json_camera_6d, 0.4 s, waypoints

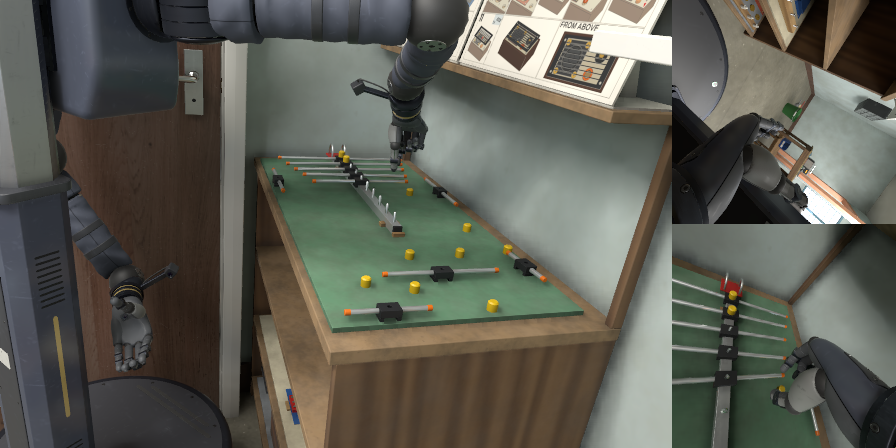R 138 -140 1231, -9 91 39, 31 -35 88, 17, tips 15 24 125, 16 69 125, 6 44 74, -10 40 66, -22 40 59. L -383 196 994, 11 -10 -99, -40 -92 5, 96, tips 15 12 123, 21 -106 124, 4 -106 125, -13 -107 122, -28 -104 102. Base. Camera 1217, 9 -92 -38
{"right": {"position": [0.138, -0.140, 1.231], "rotation": [-0.947, -0.202, 0.251, 0.309, -0.350, 0.884], "gripper": 0.017, "thumb": [0.015, 0.024, 0.125], "index": [0.016, 0.069, 0.125], "middle": [0.006, 0.044, 0.074], "ring": [-0.010, 0.040, 0.066], "little": [-0.022, 0.040, 0.059]}, "left": {"position": [-0.383, 0.196, 0.994], "rotation": [0.910, -0.389, 0.140, -0.398, -0.916, 0.047], "gripper": 0.096, "thumb": [0.015, 0.012, 0.123], "index": [0.021, -0.106, 0.124], "middle": [0.004, -0.106, 0.125], "ring": [-0.013, -0.107, 0.122], "little": [-0.028, -0.104, 0.102]}, "base": [0.000, 0.000, 0.000]}

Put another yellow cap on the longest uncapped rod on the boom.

{"right": {"position": [0.172, -0.127, 1.237], "rotation": [-0.833, -0.280, 0.478, 0.547, -0.281, 0.789], "gripper": 0.017, "thumb": [0.015, 0.024, 0.125], "index": [0.015, 0.069, 0.125], "middle": [0.006, 0.043, 0.074], "ring": [-0.010, 0.040, 0.065], "little": [-0.021, 0.039, 0.060]}, "left": {"position": [-0.383, 0.196, 0.994], "rotation": [0.911, -0.389, 0.141, -0.398, -0.916, 0.047], "gripper": 0.096, "thumb": [0.015, 0.012, 0.123], "index": [0.021, -0.106, 0.124], "middle": [0.004, -0.106, 0.125], "ring": [-0.013, -0.107, 0.122], "little": [-0.028, -0.104, 0.102]}, "base": [0.000, 0.000, 0.000]}
